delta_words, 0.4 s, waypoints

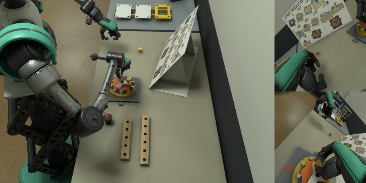R -87 970 1061, 0 100 2, 18 -2 98, 12, tips 14 32 124, 24 59 125, 5 60 124, -10 41 57, -22 41 52. L -144 951 1315, 1 100 0, -100 1 4, 11, tips 17 -28 106, 17 -66 108, 6 -44 74, -10 -40 66, -21 -39 59. Base. Camera 1051, 0 72 70, 100 0 0

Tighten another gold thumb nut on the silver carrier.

R right 1 up 1 away 1 cw 52 tipright 1 close 12t503514496i498495499m500496499r499503498l500501500 L away 1t501500500i500500500m500500499r500500500l500500500 B500500500
